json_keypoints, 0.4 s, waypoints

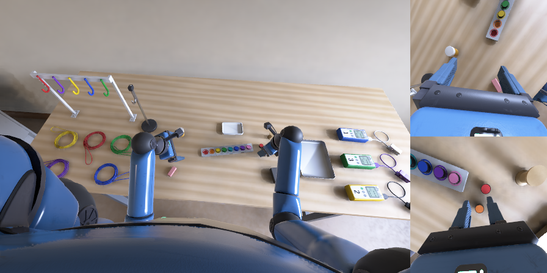R 535 -195 22, 16 19 -97, 74 -67 -1, 38. L 428 200 121, 45 -24 -86, -83 -47 -30, 94. Camera 97 13 803, 51 10 -85, 19 -98 0
{"right": {"points": [515.3, -217.3, 137.9, 513.0, -175.7, 21.8, 556.1, -214.4, 21.5]}, "left": {"points": [373.7, 228.8, 223.7, 380.7, 172.5, 103.6, 475.1, 226.5, 137.9]}}

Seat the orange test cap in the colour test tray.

{"right": {"points": [515.1, -217.3, 138.4, 527.1, -188.3, 22.1, 542.0, -201.7, 22.1]}, "left": {"points": [373.6, 228.8, 223.7, 380.6, 172.6, 103.6, 475.0, 226.5, 137.8]}}
